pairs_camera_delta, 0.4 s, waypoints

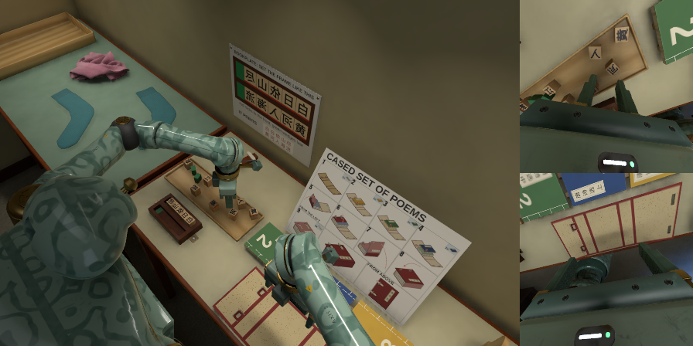R 64 279 784, -2 65 76, 68 56 -47, 110. L -93 79 1112, -2 65 76, 3 76 -65, 35. Base. Camera 994, 1 -64 -77

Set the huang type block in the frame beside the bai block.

R: position x=+0 y=+0 z=+0 rotation rx=+0.0 ry=-0.1 rz=+0.1 | L: position x=+69 y=+12 z=+3 rotation rx=+0.6 ry=-10.4 rz=-13.3 | base forward=+0 left=+0 turn_left=+0.0
